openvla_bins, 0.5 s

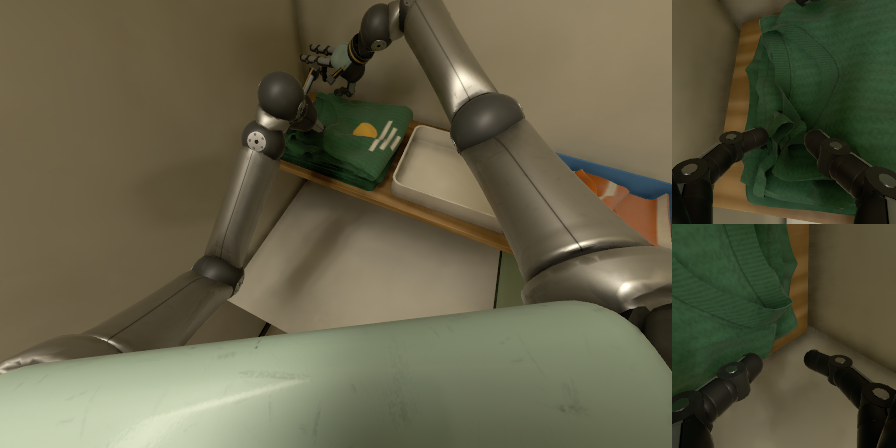R -13 -420 700, -44 -4 90, -70 -61 -37, 32, tips 0 -26 145, 23 101 131, 0 24 146, -23 101 131. L -80 -277 612, 4 -29 96, 83 54 13, 28, tips 0 25 144, 23 -101 131, 0 -20 145, -23 -100 132. Base. Head -6 59. Camera 1653, 0 -51 -86

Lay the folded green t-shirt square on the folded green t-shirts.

124 126 123 128 124 129 69 128 128 128 128 129 128 128 128 128 128 128 128 136 122 127 123 130 126 60 128 136 131 128 126 126 128 112 135 128 126 126 128 128 128 128 128
